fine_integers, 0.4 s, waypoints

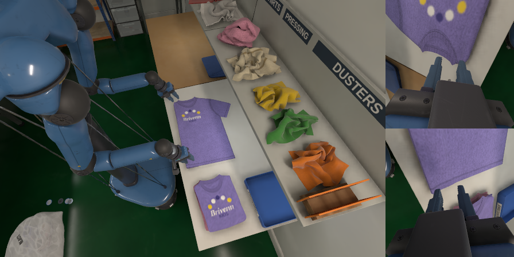R 367 -215 84, 46 0 -89, 89 0 46, 31. L 370 214 84, 46 -1 -89, -89 1 -46, 31. Base. Camera 331 -576 1002, 9 50 -86, 97 -23 -3
36729,-21546,8372,19616,19532,4737,3102,37012,21437,8367,-19479,19642,-4805,3113,0,0,0

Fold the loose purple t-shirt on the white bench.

44459,-21483,9760,20898,20800,2732,3845,44738,21508,9737,-20765,20922,-2811,3857,15,10,0
